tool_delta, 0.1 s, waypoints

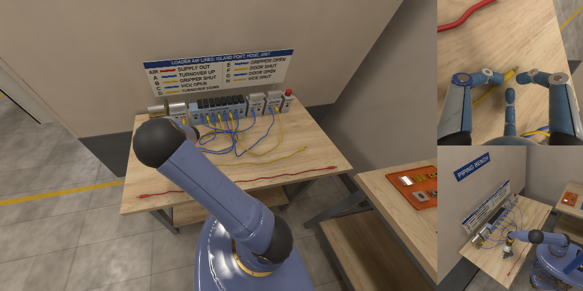R -243 687 398, -54 84 -10, -55 -26 80, 24, tips 0 -20 133, 17 10 132, -17 10 133. Base. Head -12 52. Camera 710, 0 79 62, 100 0 0

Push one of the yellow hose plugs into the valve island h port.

R499498514500501500501t500500500i499500500m500501501 B500500500
